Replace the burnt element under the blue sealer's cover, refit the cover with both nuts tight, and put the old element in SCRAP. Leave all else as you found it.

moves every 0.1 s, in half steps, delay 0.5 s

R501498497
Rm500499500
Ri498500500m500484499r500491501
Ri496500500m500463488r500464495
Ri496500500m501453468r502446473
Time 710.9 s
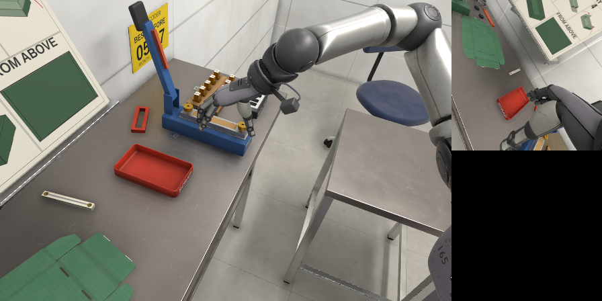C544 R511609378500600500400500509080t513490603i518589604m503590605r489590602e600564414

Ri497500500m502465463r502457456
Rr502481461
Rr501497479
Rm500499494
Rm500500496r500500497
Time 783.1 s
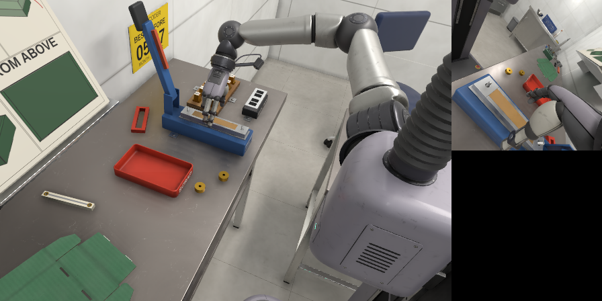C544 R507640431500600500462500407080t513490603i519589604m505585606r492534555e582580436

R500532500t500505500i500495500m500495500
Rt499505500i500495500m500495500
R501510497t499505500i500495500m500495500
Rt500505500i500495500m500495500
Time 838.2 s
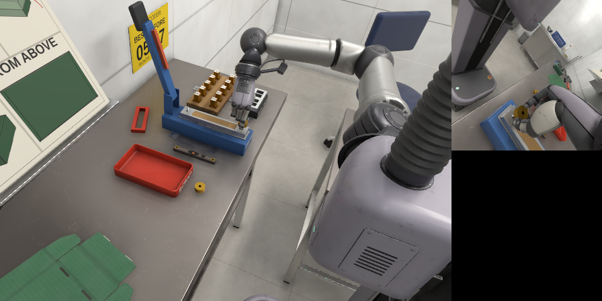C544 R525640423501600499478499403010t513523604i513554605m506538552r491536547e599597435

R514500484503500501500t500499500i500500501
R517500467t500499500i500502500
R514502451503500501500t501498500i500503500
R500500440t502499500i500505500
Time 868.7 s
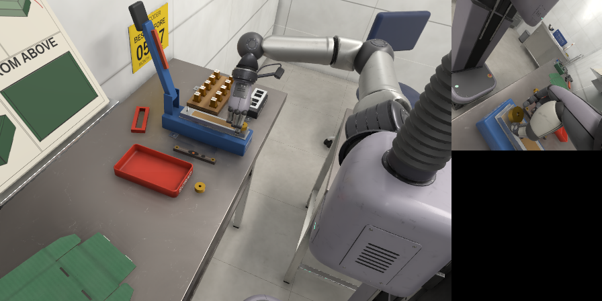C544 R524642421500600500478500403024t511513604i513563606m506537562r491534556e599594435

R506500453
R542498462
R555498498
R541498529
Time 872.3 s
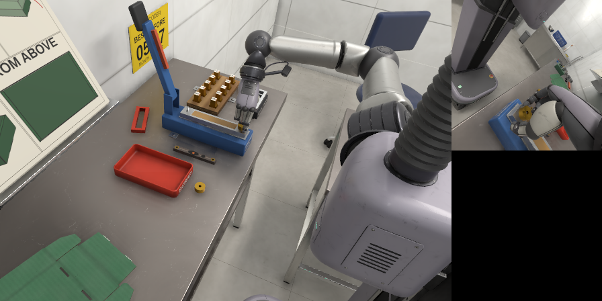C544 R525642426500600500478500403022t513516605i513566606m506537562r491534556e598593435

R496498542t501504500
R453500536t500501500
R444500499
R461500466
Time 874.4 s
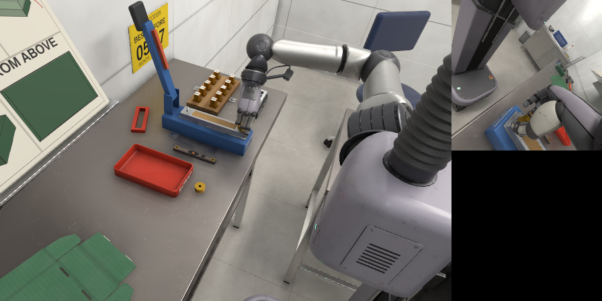C544 R529642422500600500477500403020t513517604i513563606m506537562r491534556e603599433

R516498488
hold
hold
hold
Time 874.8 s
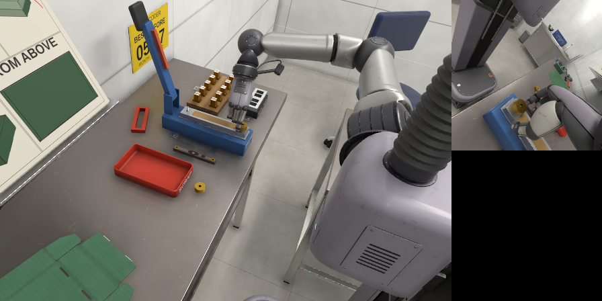C544 R523642426500600500478500403021t513516604i513563606m506537562r491534556e597592435

hold
R498476496t500495500i500505500
R494456487
R478448460502500504500
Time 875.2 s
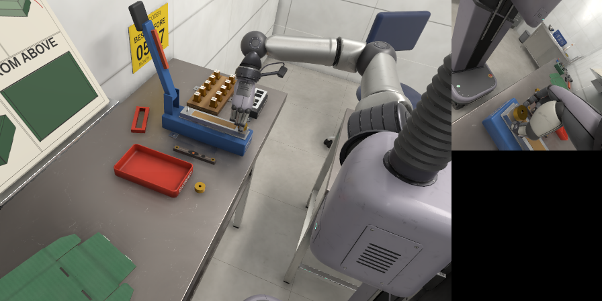C544 R525642424500600500478500403021t513516604i513563606m506537562r491534556e599595435

R460458426503500510500
R442474399504500513500
R431488382504500518500e459458507
R428496375504500518500e445452507
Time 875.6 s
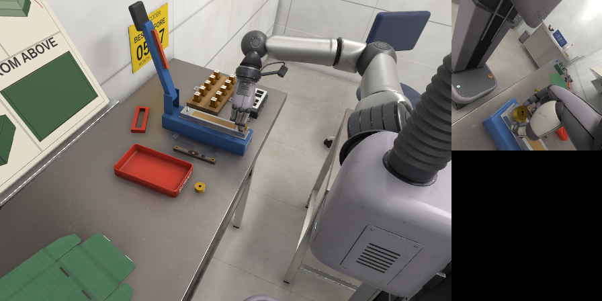C544 R525640423500600500477500403026t512513604i513566606m506537562r491534556e599594435

R426502371503500519500
R429518372503500521500
R432538380503500521500
R445564400502500517500
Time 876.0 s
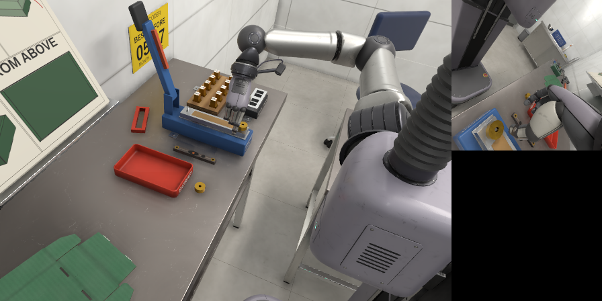C544 R519635413495600502477501403028t512511604i513567606m506537562r491534556e597591435

R459584424
R475586452
R488576475
R495550489
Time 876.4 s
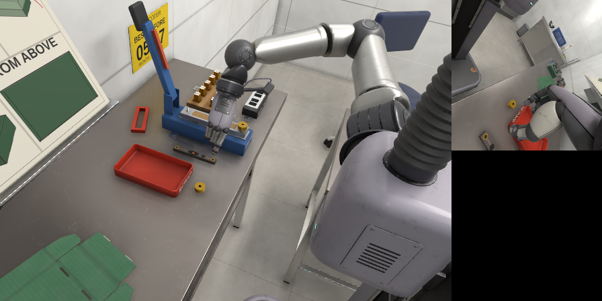C544 R507636394486599504477501403028t512511604i513567606m506537562r491534556e587583436

hold
hold
hold
hold
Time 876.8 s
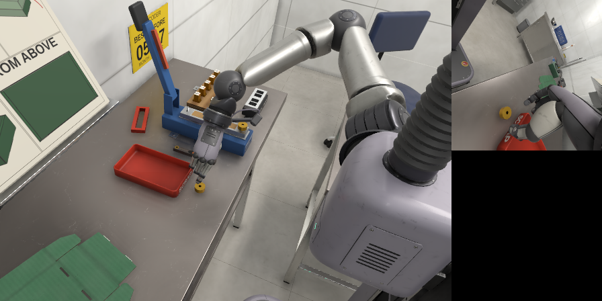C544 R501648383480598505477500403028t512511604i513567606m506537562r491534556e575578435

hold
R501512497t500506500i500495500
R501526497
R499536498t500506500i500495500
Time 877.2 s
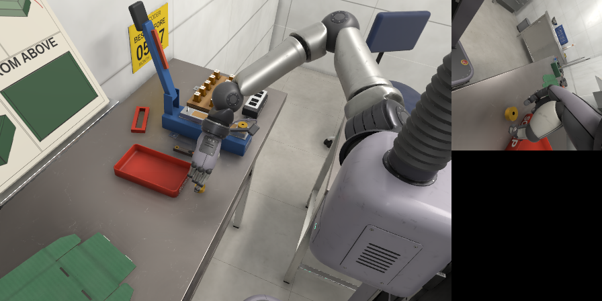C544 R500652382480598504477500403028t512511604i513567606m506537562r491534556e571579435

R499536498t500504500i500494500
R499524498t500504500i500494500
Ri500494500
Rt500504500i500494500
Rt500504500i500494500
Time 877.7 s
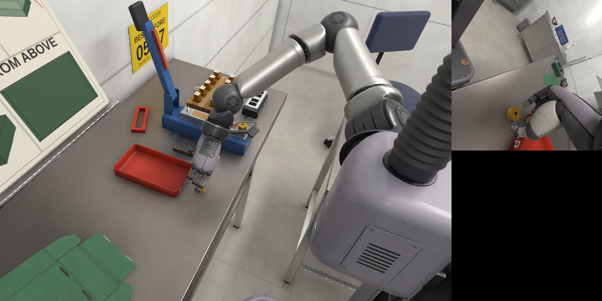C544 R500655382480598504477500403021t513517604i513563606m506537562r491534556e570580435

Rt500501500
R499496498t500505499i501493498m500500499r500500499
R499482498t501512497i502487496m500500497r500500497
R498460501t502518495i503484494
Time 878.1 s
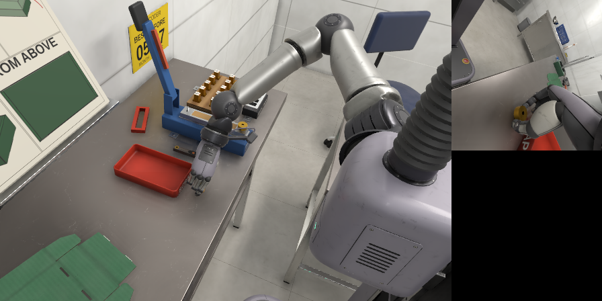C544 R500658382480598504477500403014t513520604i513557606m506537562r491534556e569581435

R497428508m500500497e532490502
R495404522t501519495i503483494m500500497r500500498
R491394549r500500498
R484398577m500500497r500500498
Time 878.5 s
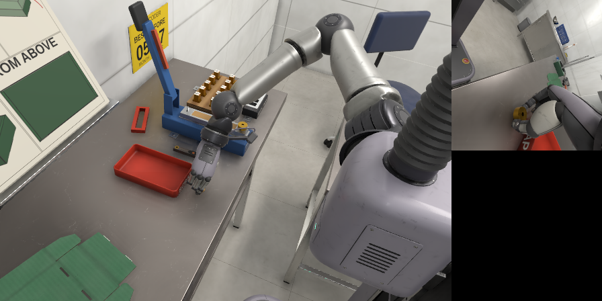C544 R500658382480598504477500403012t513521605i513553606m506537561r491534555e569581435

R478418604
R473442622m500500498r500500498
R470468635t502518495m500500498
R469484642
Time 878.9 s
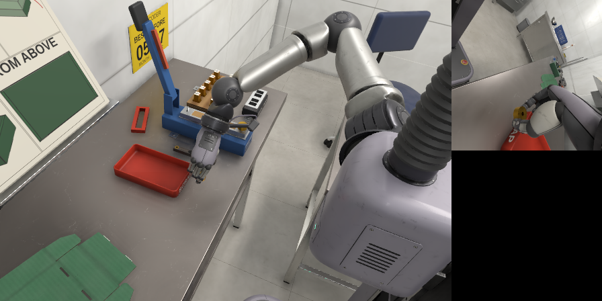C544 R500648384480598505477500403010t513522604i514553605m506537558r491534552e573579435

R470494644m500500498r500501498
R470498644
R471500637
R474502624
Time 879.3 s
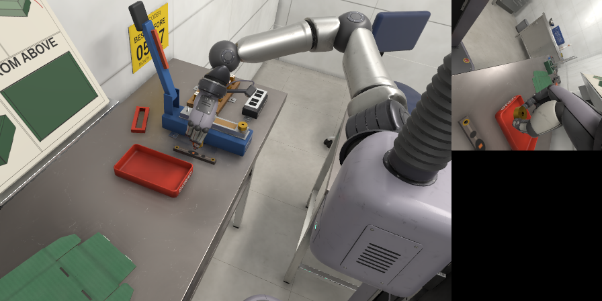C544 R496636400480598504477500403010t512522605i514553606m506537555r491534550e578579436

R479512595m500501499r500501499
R488522562
R493522532
hold
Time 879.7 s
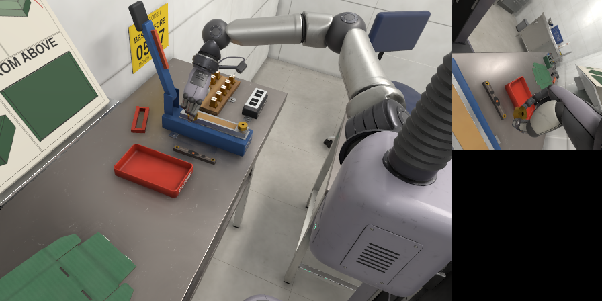C544 R491635423480598504477499403010t512522605i514553606m506537553r491535548e575580436

hold
Rt503518495
hold
hold
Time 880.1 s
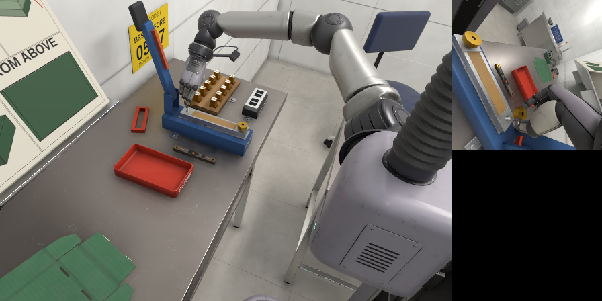C544 R488637437480598504478499403011t512522605i514553606m506538552r491536547e568581435

R500498496
R500500496
R500506496497500499500
R501512497
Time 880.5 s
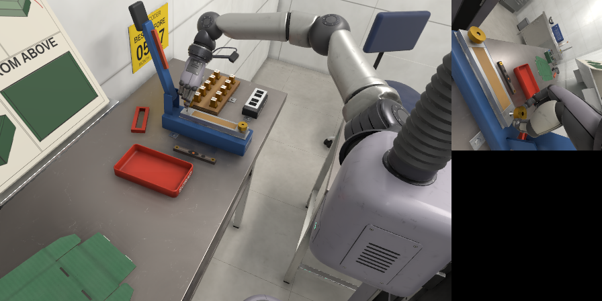C544 R488638439480598504477500403011t513522605i514553606m506538552r491536547e567581435

R501516497
R501516497500500500500
R501512497
hold
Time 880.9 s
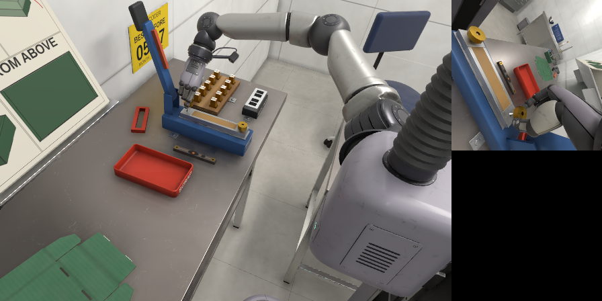C544 R488638438480598504477500403011t514522605i514553606m506538552r491536547e567581435

hold
hold
R510500493502500499500t501509498i501491498
R516502488503500501500t501500500i500499500
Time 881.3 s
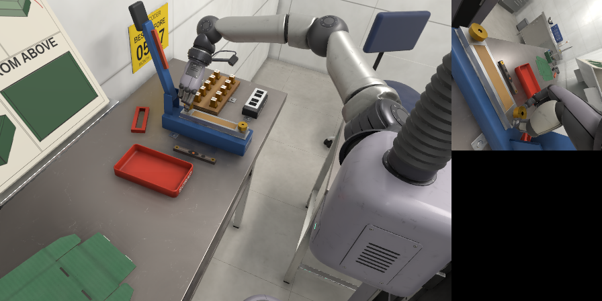C544 R488641438480598503477499403011t514522605i514553606m506538552r491536547e566582435

R519502471t500499500i500501500
R513500454t501498500i500503500
R498498441t501498500i500505500e514500502
R480496441t500496499i500509499m500499502r500499502e497500499
R464498458i500507500m500499505r500499504
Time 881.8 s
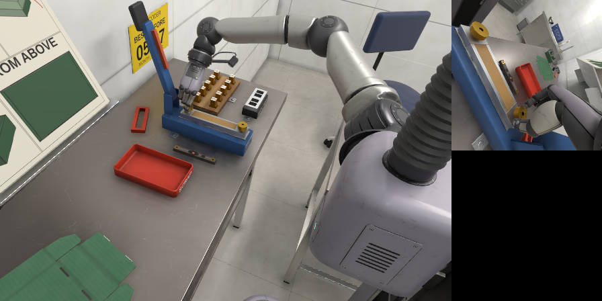C544 R488642438480598504477500403012t512521605i513554606m506538552r491536547e567582435

R453498481t496503499r500499504
R456498510t492506499m500500505r500499505
R467500534i499500500m499500505r500499504
R486502549t487499500m499500505r500499504
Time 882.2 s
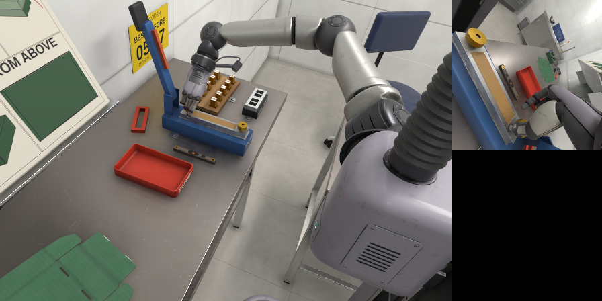C544 R490642432480598505477500403023t515512605i513557606m506538552r491536547e570582436

R510504553t487493501m500500503
R534504537t492489501
R546502513t497489501
R540498482t502494501
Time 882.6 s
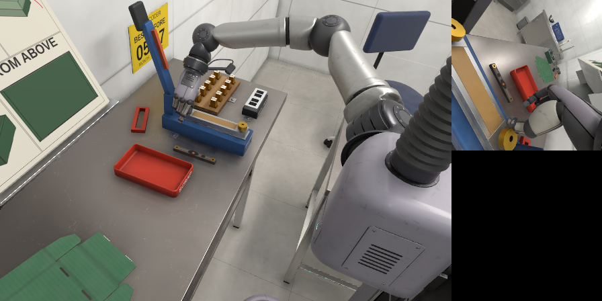C544 R485641429480598505477500403017t521520603i513563606m506537558r491534552e566582435

R524496462t504497501
R502498450t506501501
R486498449t508506501
R468498462t507511500
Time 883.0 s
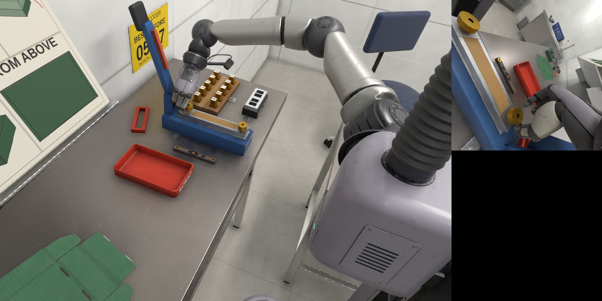C544 R486642436480598505477500403021t506516604i512563606m505537562r491533555e565583435

R455500480t503517500
R455502509t497519499
R466500530t493516499
R485502547t487508499
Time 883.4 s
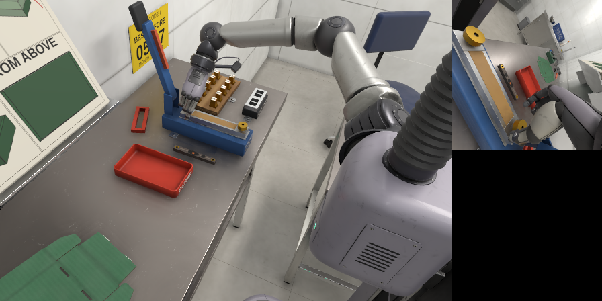C544 R490642432479598505477500403035t509503604i512563606m506537562r491533555e571583436

R509504551t488498500
R529504537t490491501
R545504516t494485503
R543502488t500482503
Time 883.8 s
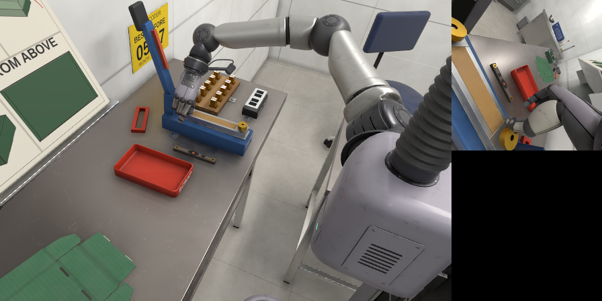C544 R484642430480598505477500403013t522524603i512563606m506537562r491533555e565582434

R533502468t507483503
R512500452t513490502
R490498447t514499502
R467498460t511507501
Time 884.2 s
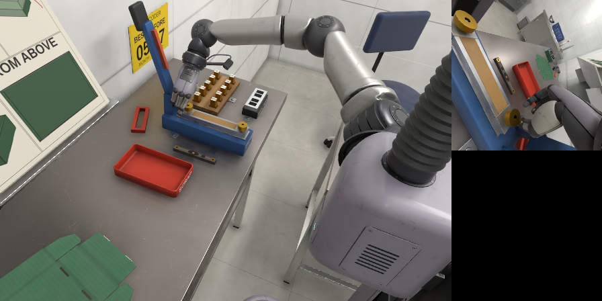C544 R485642435479598505477500403008t506529601i512563606m506537562r491533555e564582434

R455498482t506513500
R456500510t500517500
R467500532t493517500
R483500544t486515500
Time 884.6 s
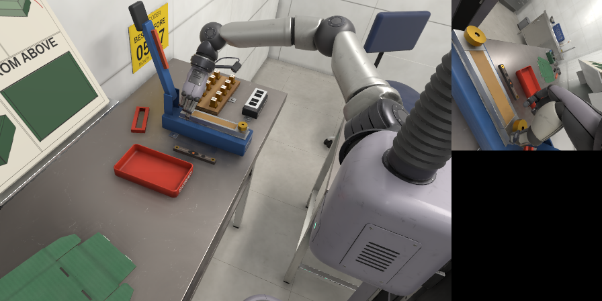C544 R490642432479598505477500403035t508502604i512563606m506537562r491533555e570582436

R500502547t481512500
R517504534t478505501
R527504514t476500501
R525500488t477498501
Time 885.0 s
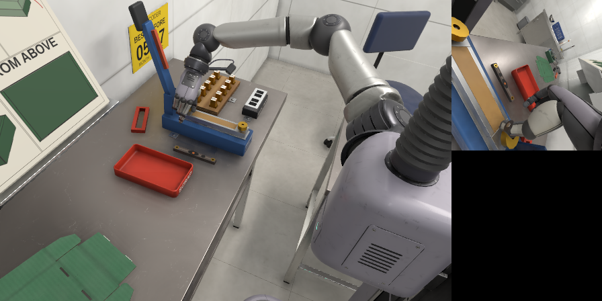C544 R485642430480598505476500403026t532511603i512563606m506537562r491533555e565582434

R514498464t481498499e529504506
R496498451t484499498e512504503
R480498450t487502498
R461496461
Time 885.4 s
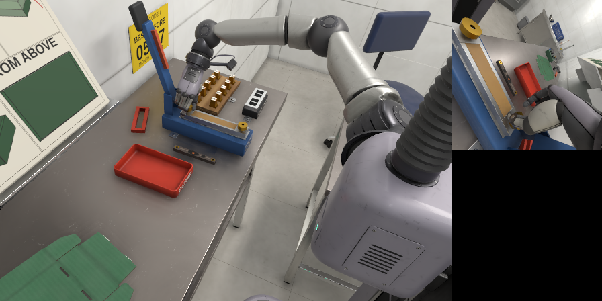C544 R487642436480598505476500403015t526522603i512563606m506537562r491533555e565582435

R448496481t489512498
R449498509t486515498
R458500532t481518497
R475502545t478518498
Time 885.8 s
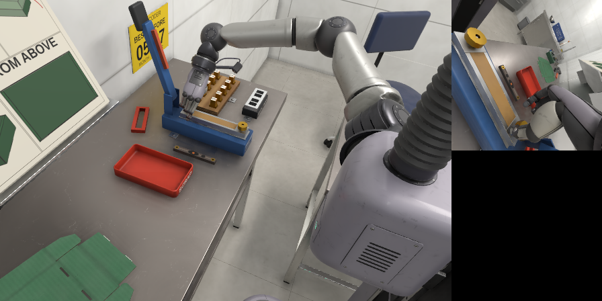C544 R490643432480598505477500403028t511509604i512563606m506537562r491533555e571583436

R491504549t474516497
R501502544t471512497
R511498528t474514495
R518494514t490509496
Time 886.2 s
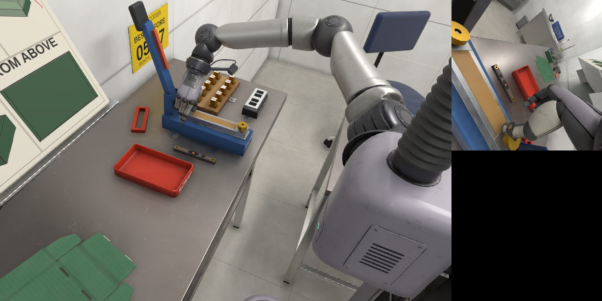C544 R487642430481598505475500403028t527510604i512563606m506537562r491533555e566582435

Rt507496502
Rt513491504
Rt513492504
Rt507495501
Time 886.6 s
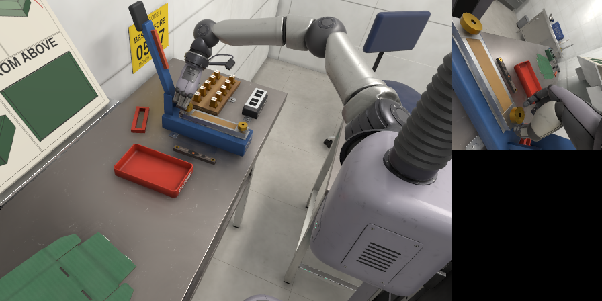C544 R485643437480598505476500403016t503521603i512563606m506537562r491533555e565583435

R501498497
R503498496t501499500
R507500488
R513502476
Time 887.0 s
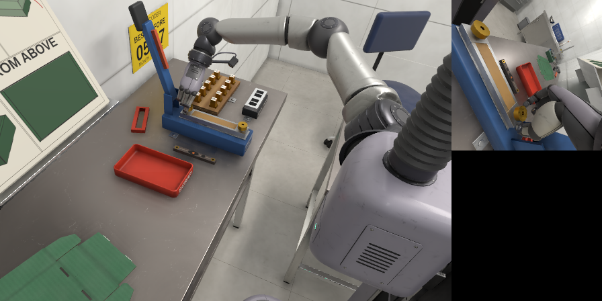C544 R488642438479598505477500403019t509518604i512563606m506537562r491533555e567583435

R515502462
R510500453
R497498448
R483498448t500504500
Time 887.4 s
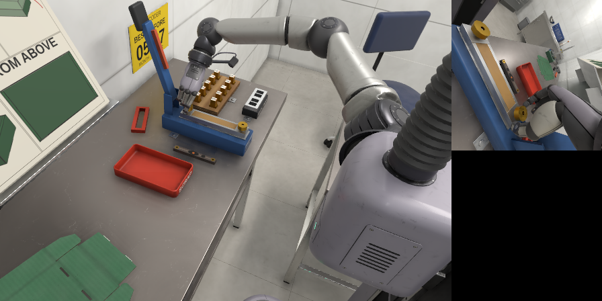C544 R488642438479598505477500403021t512516604i512563606m506537562r491533555e567583435

R465498461t499508499
R454498483t496510499
R455498513t493509499
R468500535t491504499
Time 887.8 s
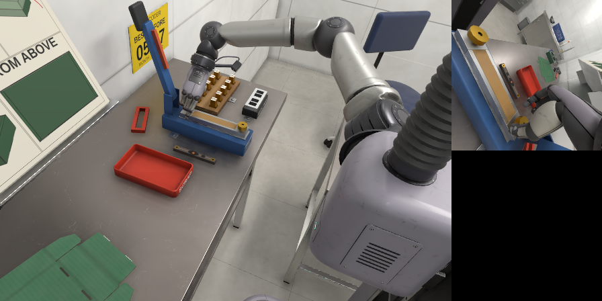C544 R490642434479598505477500403026t513511605i512563606m506537562r491533555e570583436

R492502548
R515502548t495496500
R534500533t498492501
R546500511t501490502
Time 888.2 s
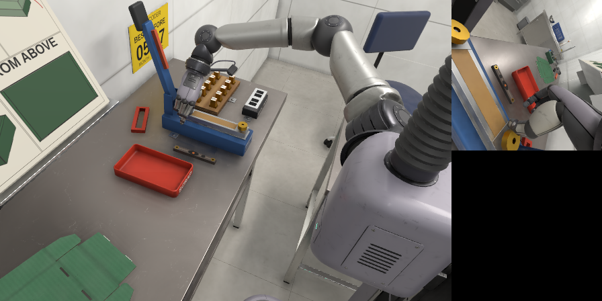C544 R486642428480598505477500403019t518519604i512563606m506537562r491533555e568582435

R541500484t504491502
R529500464t507495502
R507498450t509500501
R488498448t509505501
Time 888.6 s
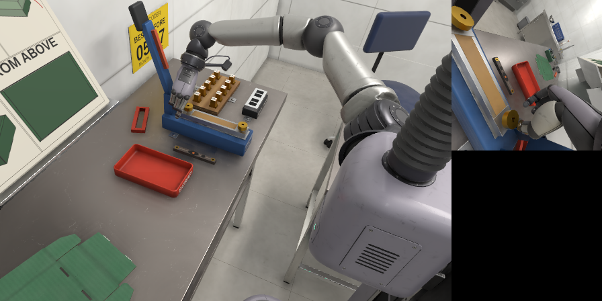C544 R484642435479598505477500403013t507524602i512563606m506537562r491533555e564583434

R468498462t507511500
R455500482t501514499
R456500510t496514499
R467500534t493510499
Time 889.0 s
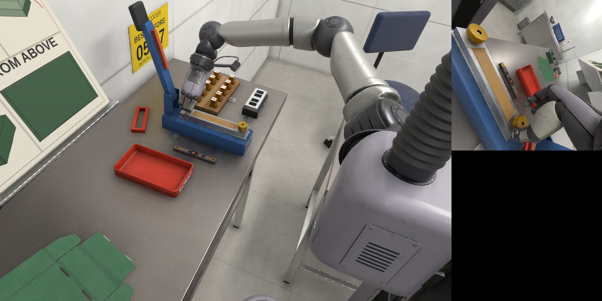C544 R490642434479598505477500403030t507507605i512563606m506537562r491533555e570583436

R490500547t491503500
R512502552t490497500
R533502535t492491501
R545504516t496486502
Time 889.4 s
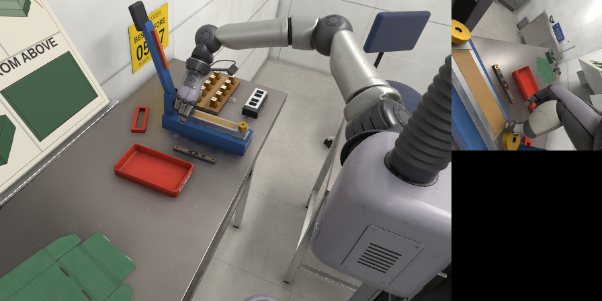C544 R485642429480598505477500403018t523519604i512563606m506537562r491533555e566582435

R543502488t501484503e547508510
R533502466t508486503
R512498452t512493502
R490498447t512502501
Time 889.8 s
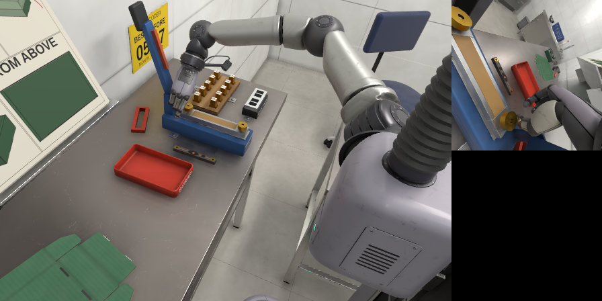C544 R484642434479598505477500403007t510530602i512563606m506537562r491533555e564582434

R467498460t509508500
R455500482t504514500
R458500509t498516500
R467500532t494514499
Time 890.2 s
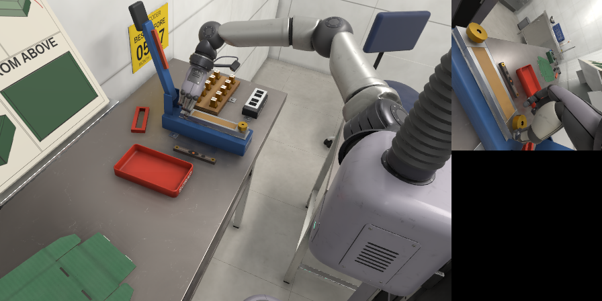C544 R489643434479598505477500403030t505507604i512563606m506537562r491533555e570583436

R487500546t489510500
R504502554t487500501
R522504549t487492502
R531502541t486484503
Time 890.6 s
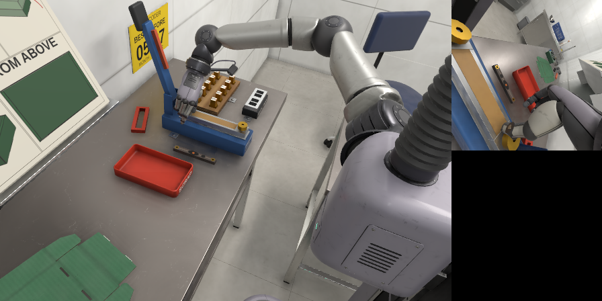C544 R487642429480598505477500403029t526508604i512563606m506537562r491533555e568582435

R528502531t490477504
Rt496472505
Rt503474504
Rt505488502
